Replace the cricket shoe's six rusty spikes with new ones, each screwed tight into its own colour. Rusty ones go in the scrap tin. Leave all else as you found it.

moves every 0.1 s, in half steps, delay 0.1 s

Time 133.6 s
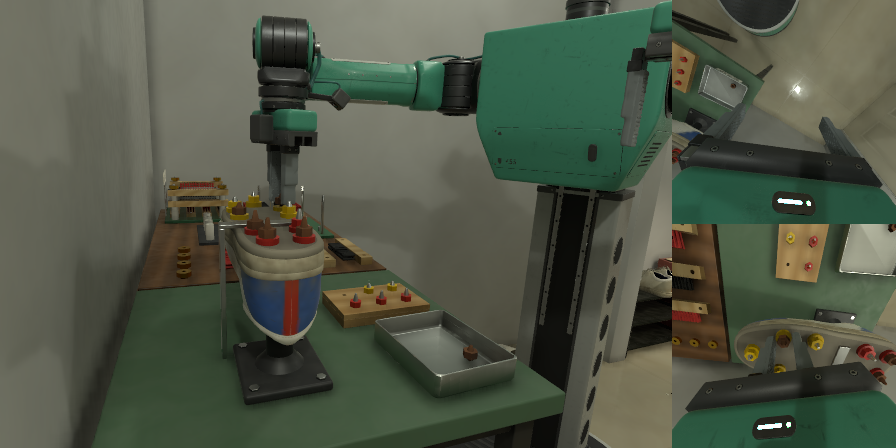C510 R482526408500600500552501415025e473469501 L587499355500600500570500429110e677446330

R501498503498620499500
R501498503500622500500
R502498501500622500500
R502500501498622499500
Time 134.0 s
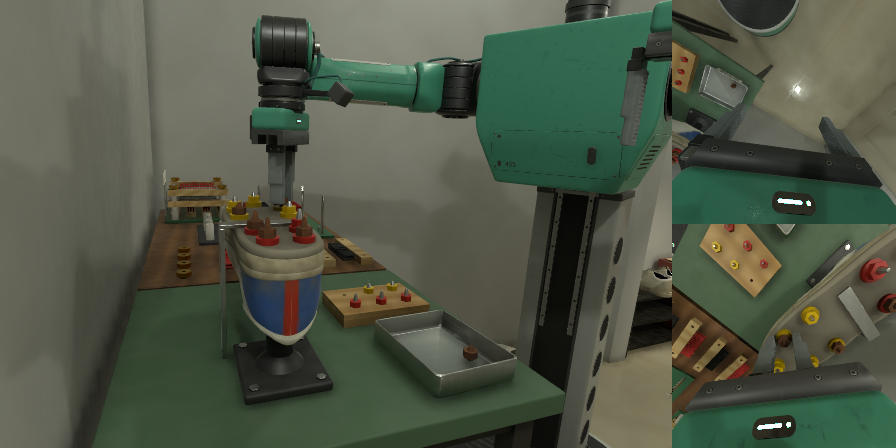C510 R482526408500600501466501406025e473469502 L587499355500600500570500429110e677447330

R501498503498622499500
R501498503500622500500e501496494
R501498503500620500500
R502498501498620499500
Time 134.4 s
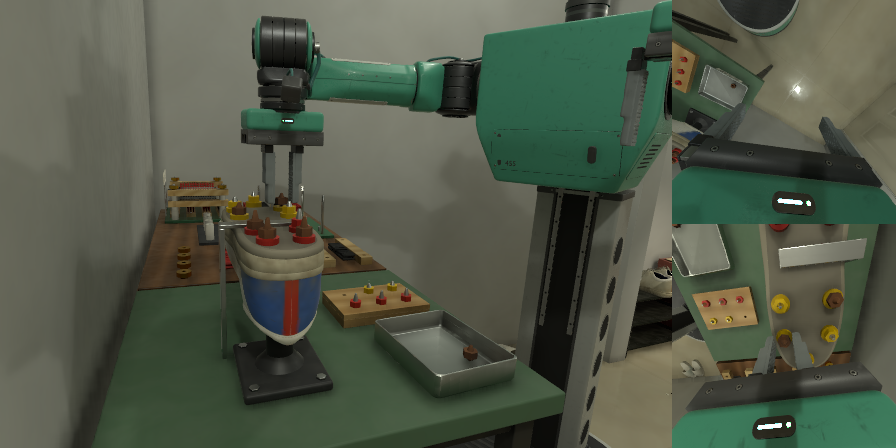C510 R482526408500600501405500468025e473469502 L587499355500600500570500429110e677446330

R501500503498620499500
R501498503500620500500e501498494
R502498501500622500500
R502496501500622500500
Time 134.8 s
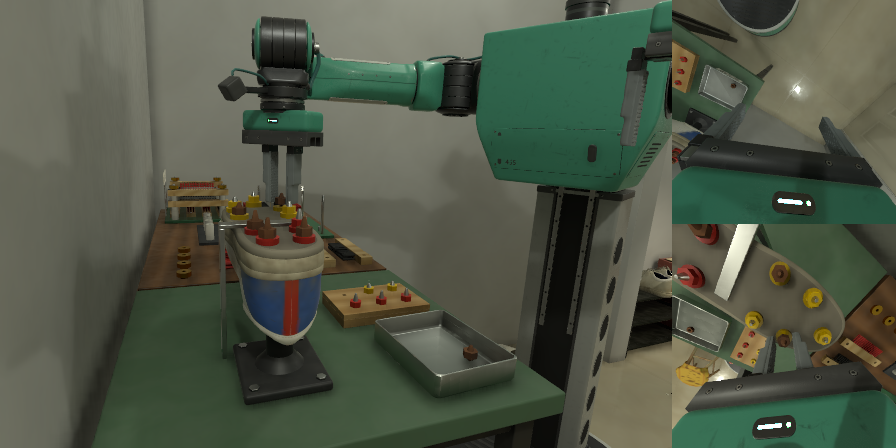C510 R482526408500600500416500554025e473469502 L587499355500600500570500429110e677446330

R501498503500622500500e500496496 Le496502500
R499498502500620500500
R502498501500620500500
R502498501500620500500
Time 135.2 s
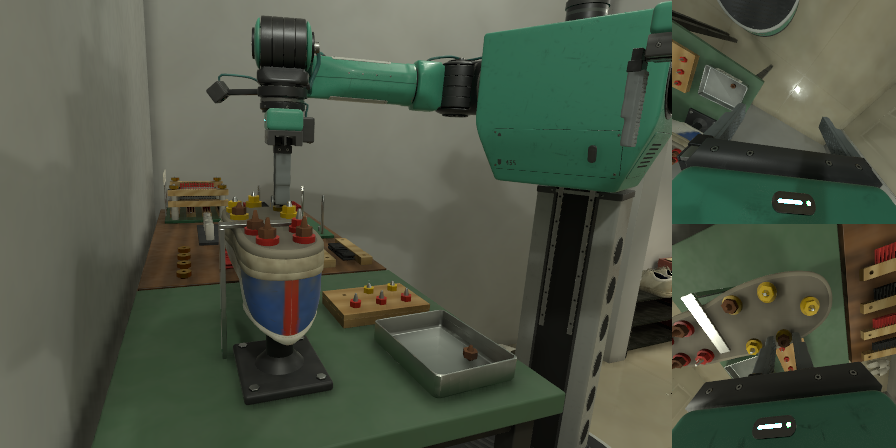C510 R482526408500600501490499599025e473468502 L587499355500600500570500429110e677446330

R501498503500618500500
R501498503498606499500e500498500
R501500503498586499500
R501498503500548500500
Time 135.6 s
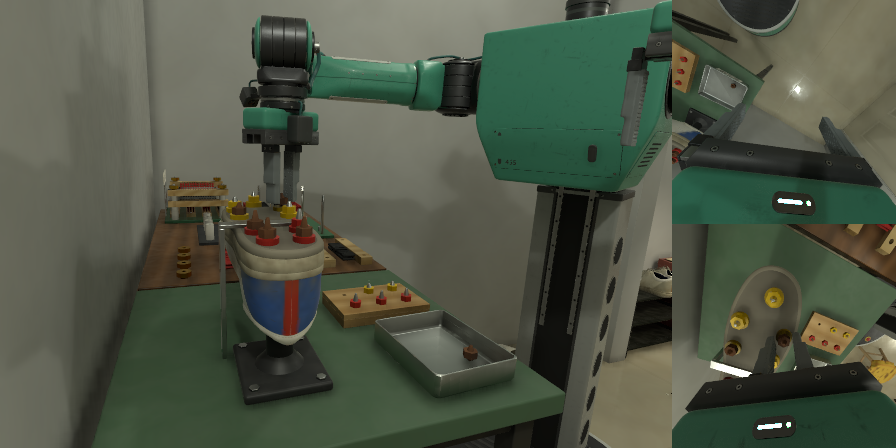C510 R482526408500600500565500576025e473468502 L587499355500600500570500429110e677446330

R501498503500516500475
R502498501500502500500
hold
hold
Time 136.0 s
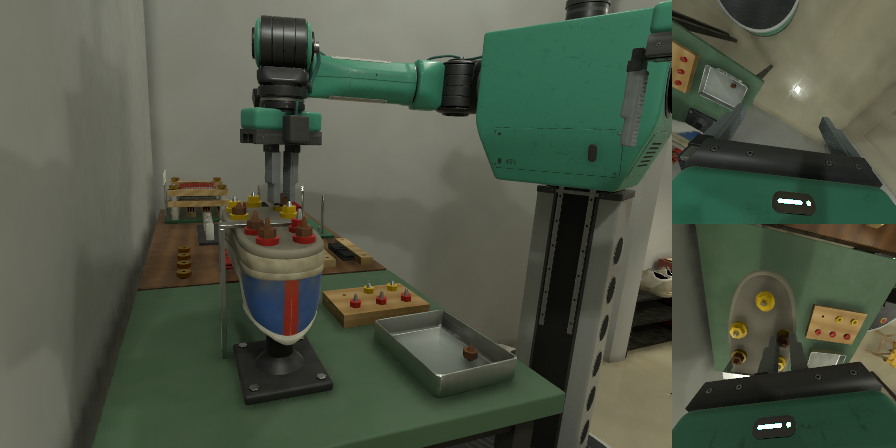C510 R482526408500600500575500566015e473468502 L587499355500600500570500429110e677446330

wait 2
R502498501500450500500
R502498501500400500500
R502498501500382500500
R502498501499380502500e500498496 Le496500500
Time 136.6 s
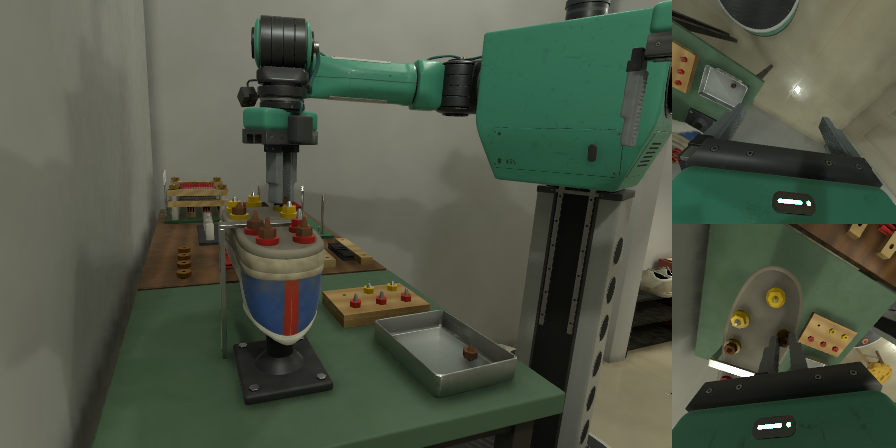C510 R482526408500600500547500588015e473468502 L587499355500600500570500429110e677446330

R502498501499378502500
R501498503500378500500
R502498501500380500500
R502498501499378502500
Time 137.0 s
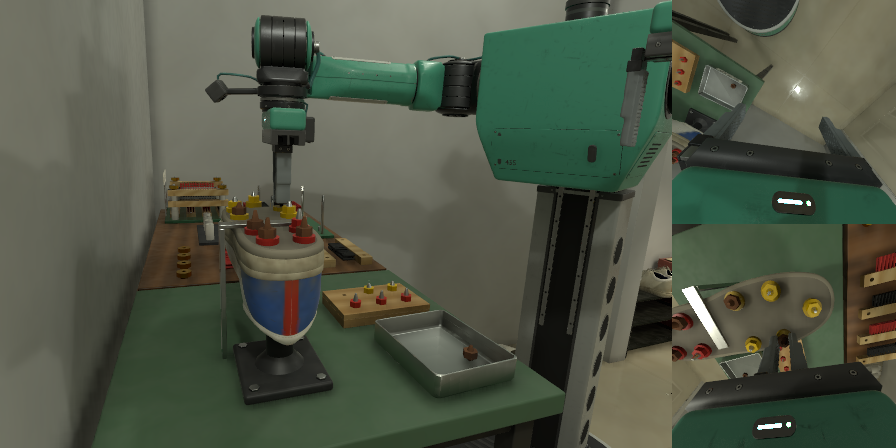C510 R482526408500600500461500592015e473468501 L587499355500600500570500429110e677446330

R502498501499380502500
R502498501500380500500e502498496 Le496500500
R502498501500378500500 Le495508497
R502498501500378500500
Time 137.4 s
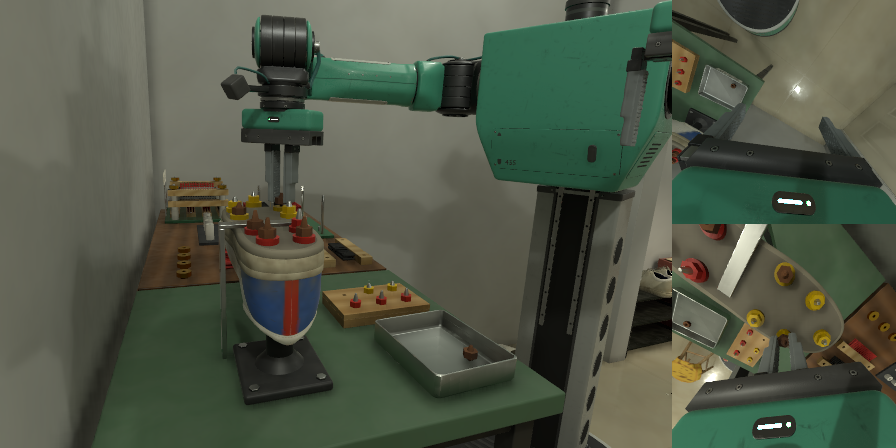C510 R482526408500600501404500527015e473468501 L587499355500600500570500429110e677446331

R502498501500378500500
R502498501500380500500
R502498501500380500500
R502498501500380500500
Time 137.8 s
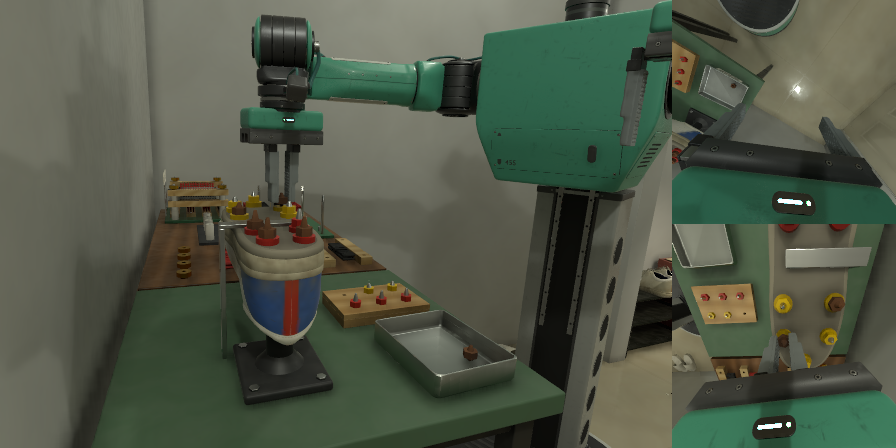C510 R482526408500600501419500442015e473469501 L587499355500600500570500429110e677447330

R502498501500378500500e501496498
R502496501500378500500
R502494501500378500500
R502492501500382500500
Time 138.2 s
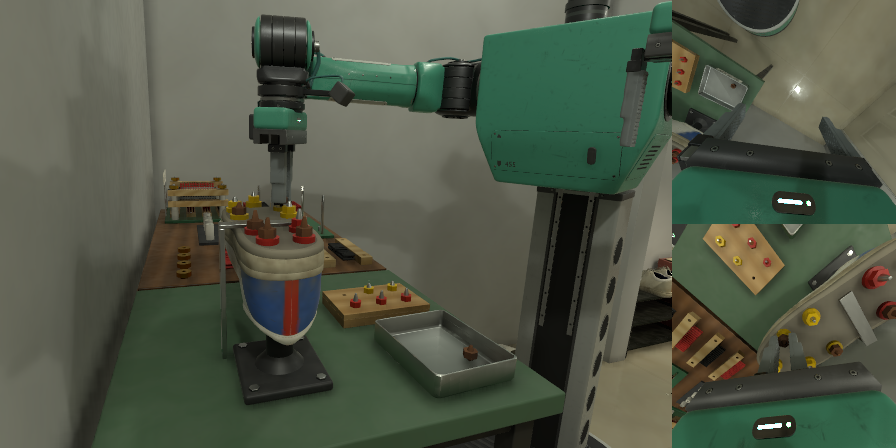C510 R482526408500600501495501400015e473469501 L587499355500600500570500429110e677447330

R502492501499398502500
R503490504499420502500
R503496504500454500500
hold
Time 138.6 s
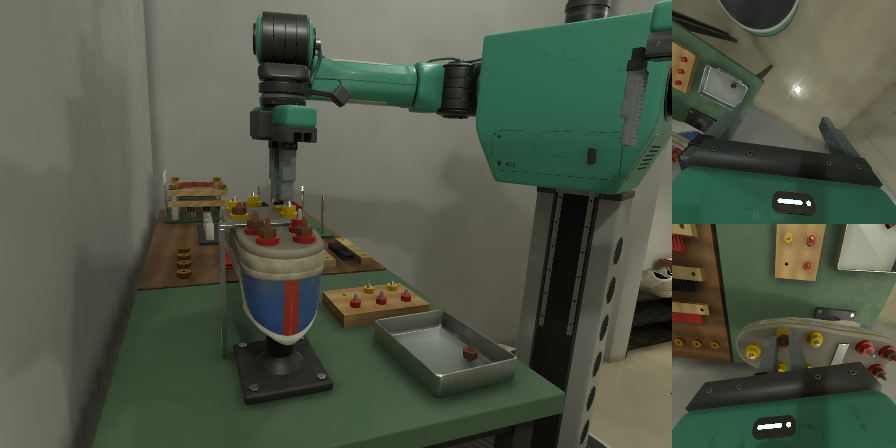C510 R482525408499600500564500424015e473469502 L587499355500600500570500429110e677447330

R499500502500498500500
hold
R501494503
R502478501500502500500
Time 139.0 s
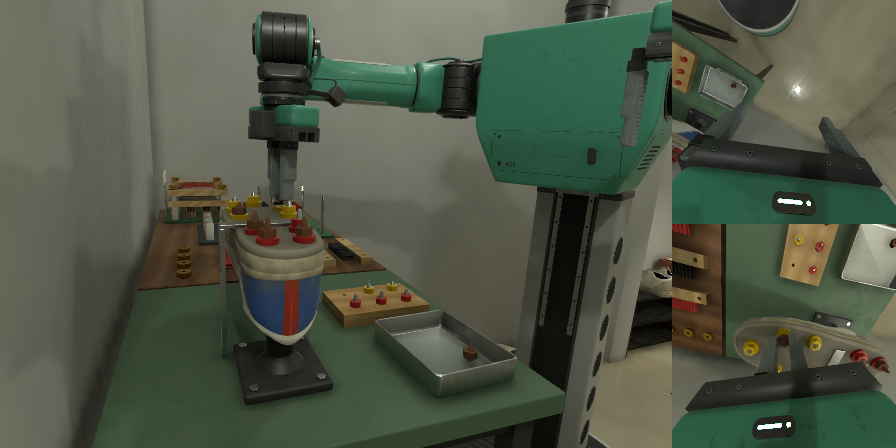C510 R482525408500600500570500428015e473469502 L587499355500600500570500429110e677447330

R508464497500506500500
R534478479500510500500e505486471
R564502458500512500500e510496443
R580528443500512500500e514512429
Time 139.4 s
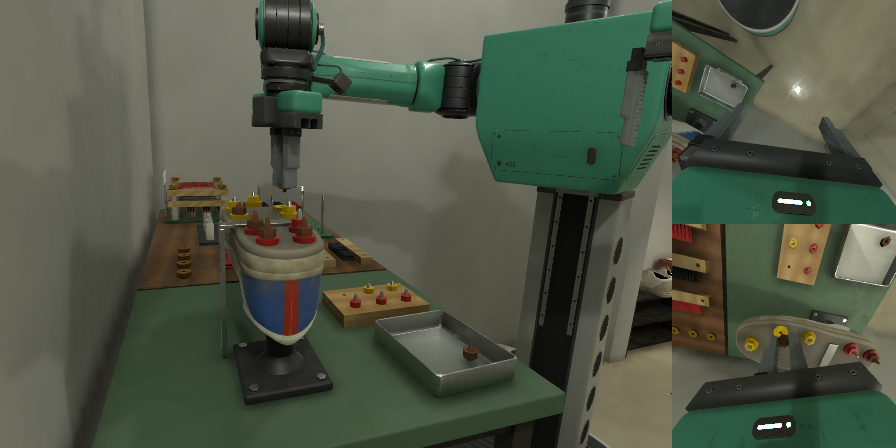C510 R484520406500600500567500426015e473467499 L587499355500600500570500429110e677447330

R587544439500512500500e518518425
R586552441498514499500
R583550442498514499500
R582554444498512499500
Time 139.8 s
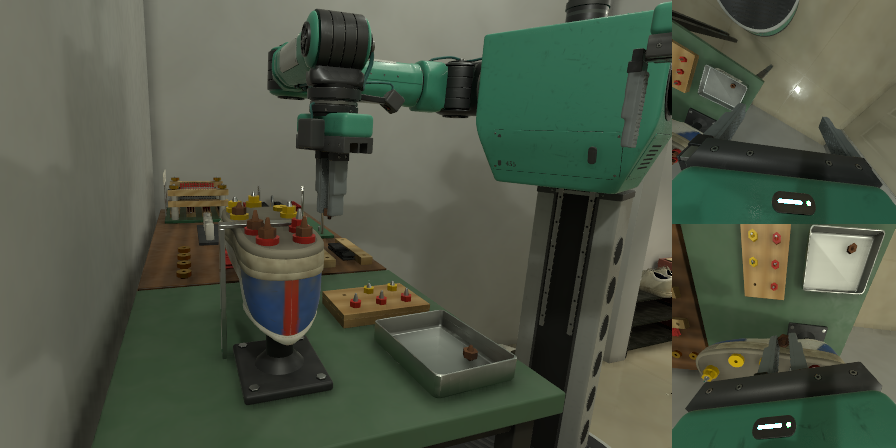C510 R502529394500600501559501419015e477470484 L587499355500600500570500429110e677447330

R582558444500512500500
R579560445500514500500
R579564447498514499500
R569564453498512499500
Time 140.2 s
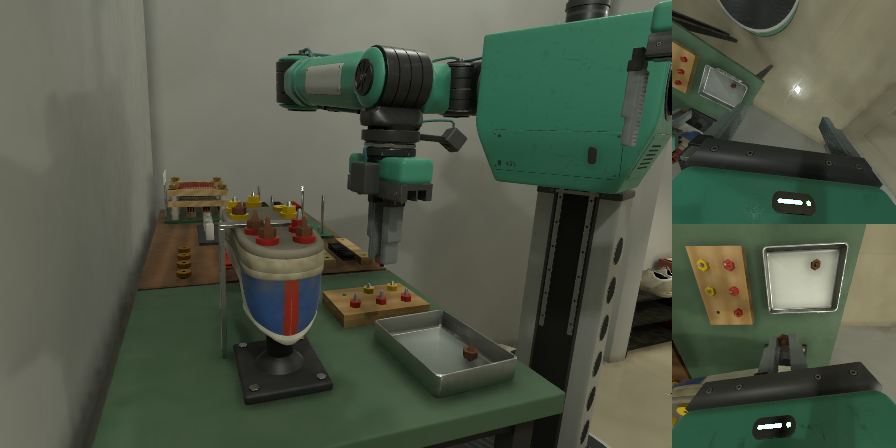C510 R520541381500600501551501414015e484477467 L587499355500600500570500429110e677447330

R558562461498512499500
R539550474497510501500
R521540488499508502500
R506528496
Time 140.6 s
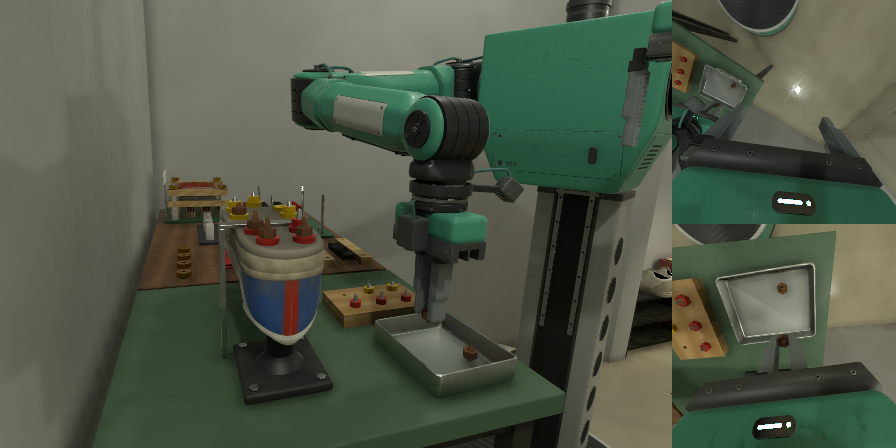C510 R532554372500600500543500410015e492484456 L587499355500600500570500429110e677447330

R501518503498502499500
R500508504
hold
hold
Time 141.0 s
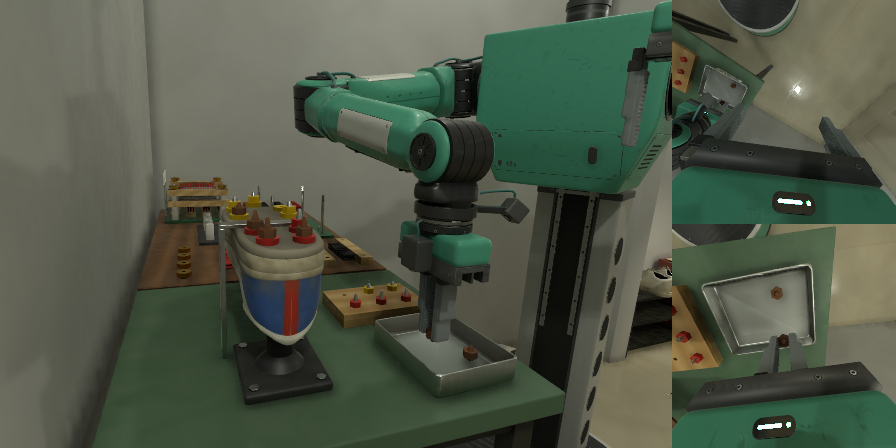C510 R533559372500600500541500409015e493487455 L587499355500600500570500429110e677447330

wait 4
R498496504
hold
hold
hold
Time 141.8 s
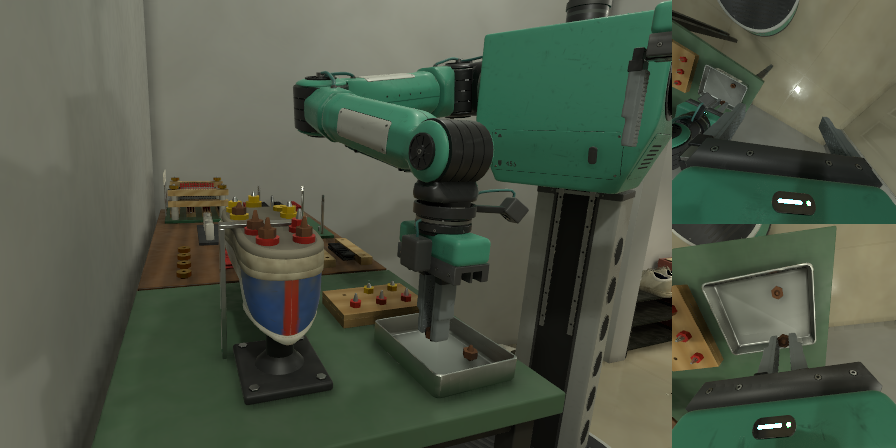C510 R533559372500600500541500409015e493487455 L587499355500600500570500429110e677447330

R496514500
R493530501
R495536502
R497532501500500500500
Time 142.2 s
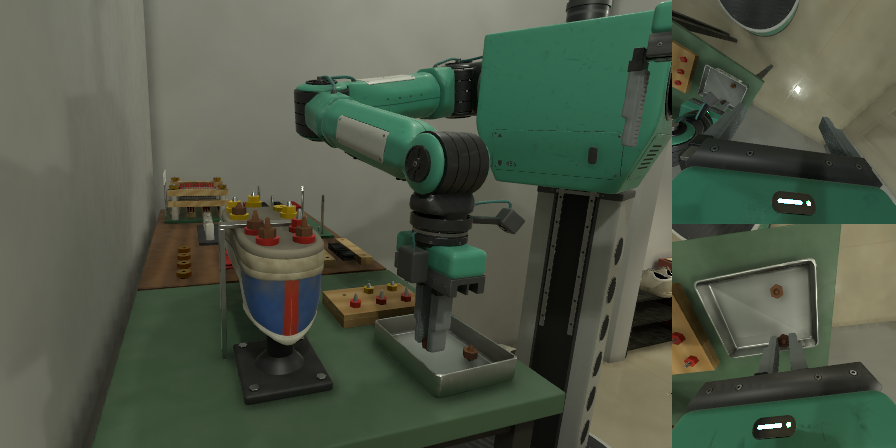C510 R532563372500600500541500409015e493489455 L587499355500600500570500429110e677447330

R499526502
R501516503500500500510
R501506503500500500508
hold
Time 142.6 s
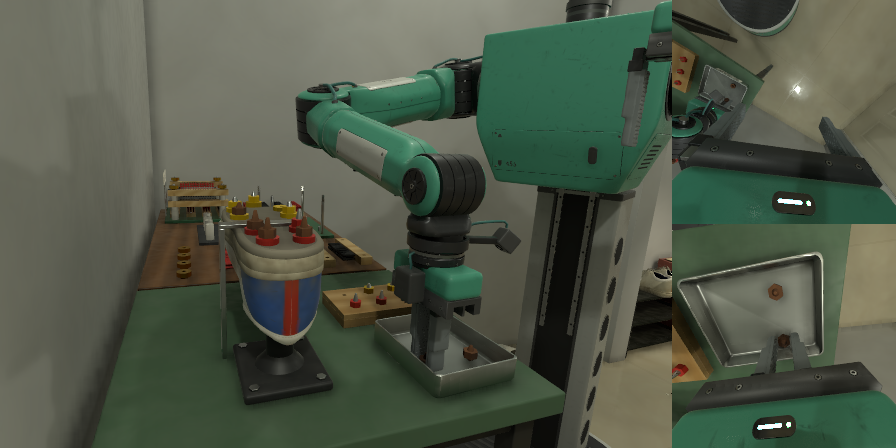C510 R532568372500600500541500409025e494492455 L587499355500600500570500429110e677447330

hold
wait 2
R500478504
R497458512500502500500
R487450545
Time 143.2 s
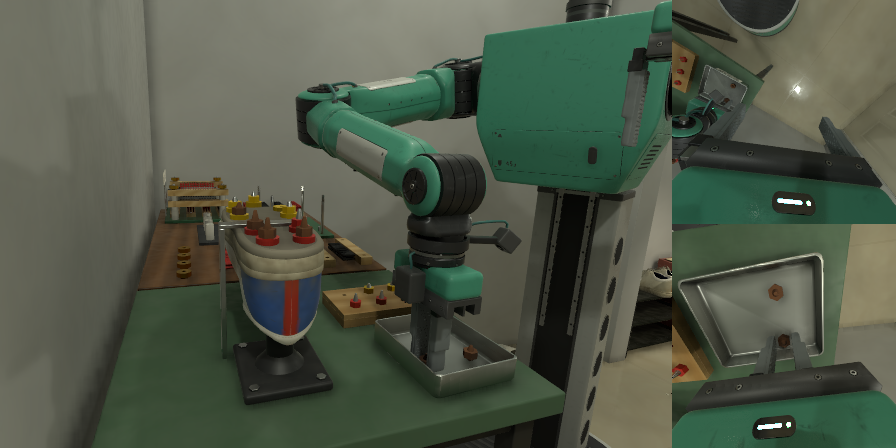C510 R532567372500600500541500409023e494491455 L587499355500600500570500429110e677447330

R477456585500502500505
R471464608498504499500
R468474618
R467482620500504500500
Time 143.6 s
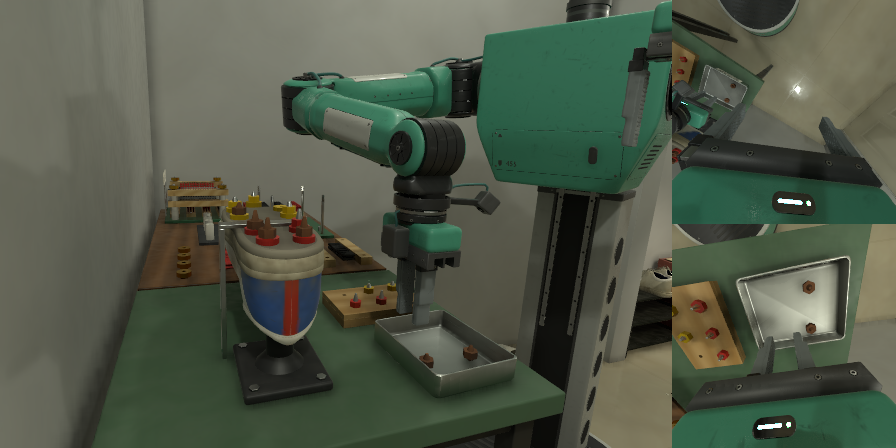C510 R528558386500600500539500408028e485486468 L587499355500600500570500429110e677447330

R468488618502504501500
R470494614503504499500
R472500606
R478508583500502500500
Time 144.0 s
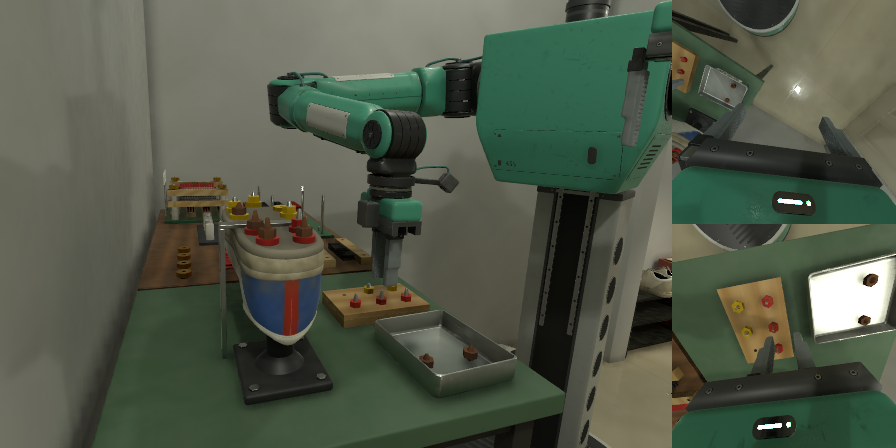C510 R521555410500600499537500407028e475483491 L587499355500600500570500429110e677447330

R487514556500502500500e493496548
R493516528e499502521
R498514510e501504503
R501510503e502508496
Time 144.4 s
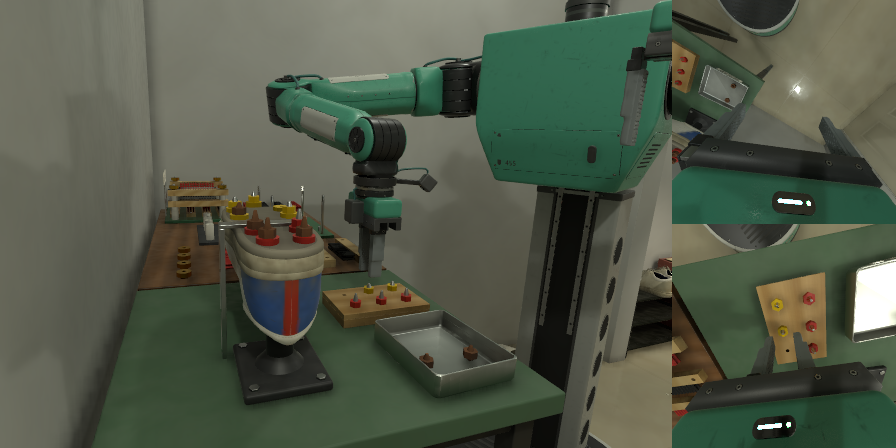C510 R517558423500600499536499407028e473483503 L587499355500600500570500429110e677447330

hold
hold
hold
hold
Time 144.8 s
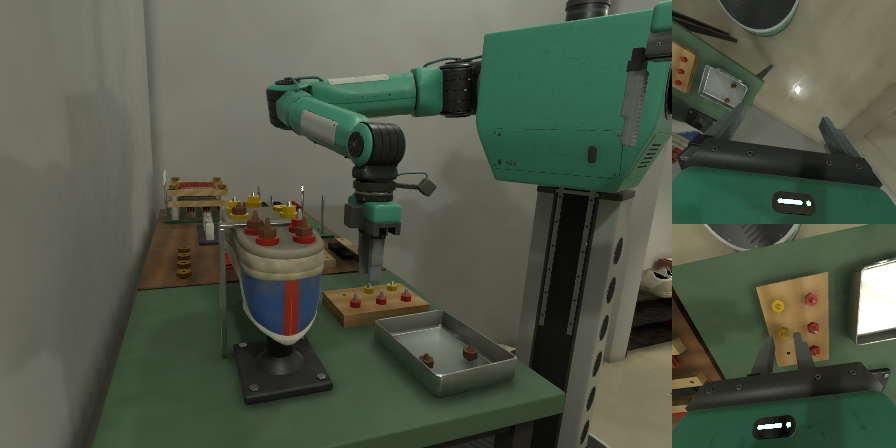C510 R517559423500600500536500407028e473484503 L587499355500600500570500429110e677447330

hold
hold
hold
R502498501
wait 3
R501512503
R501524503502498501500
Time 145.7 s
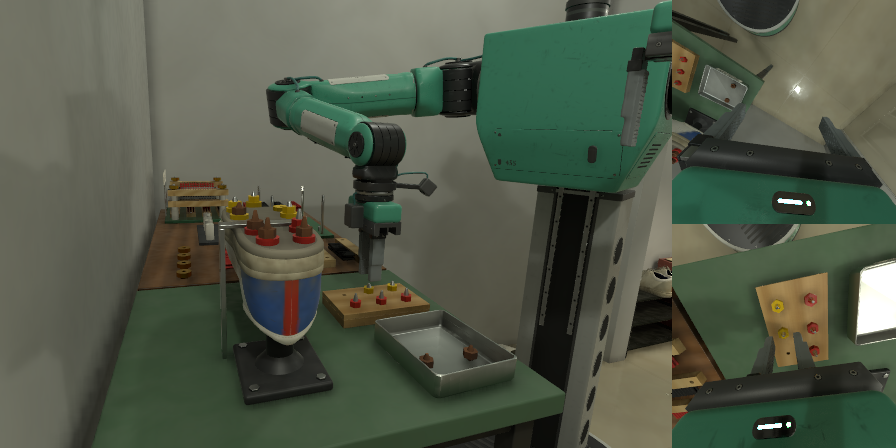C510 R517559423500600500536500407028e473484503 L587499355500600500570500429110e677447330

R502528501
R502524501
R501516503
hold
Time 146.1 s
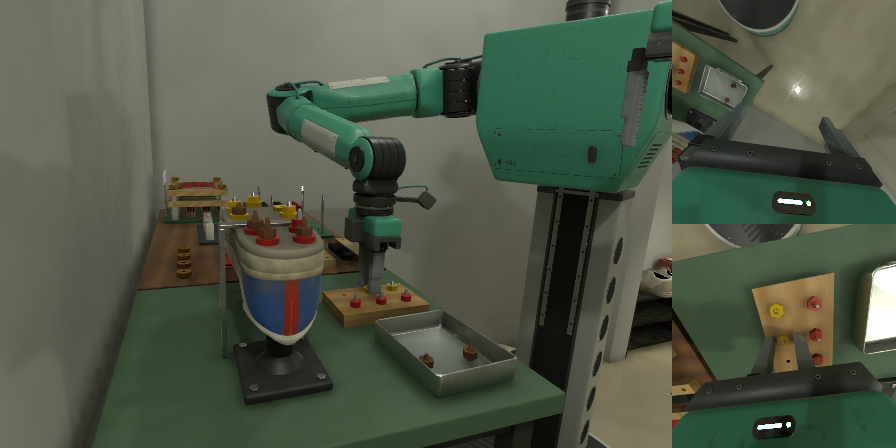C510 R518565423500600501537501407028e474487502 L587499355500600500570500429110e677447330

R501500503
R501500503499500502472
hold
hold
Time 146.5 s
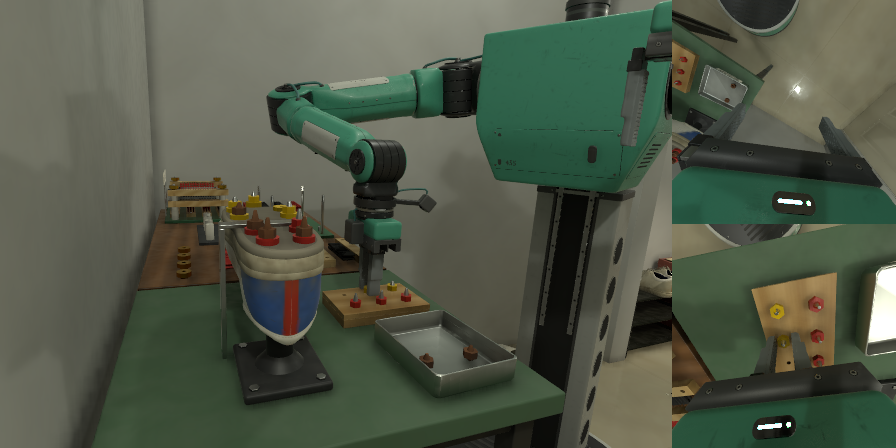C510 R518566423499600500537501407016e474487502 L587499355500600500570500429110e677447330

hold
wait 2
R502474501498494499500
R498448499498486499500
R477420493500478500500
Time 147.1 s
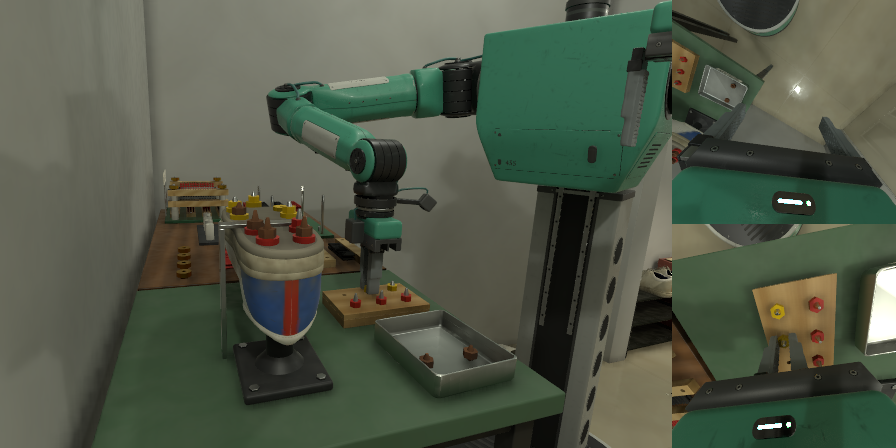C510 R518564423500600500538500408015e474486502 L587499355500600500570500429110e677447330

R457404484501474498500
R441396476501472498500
R429400473500470500500
R423404472499470502500e499448497 Le498500499
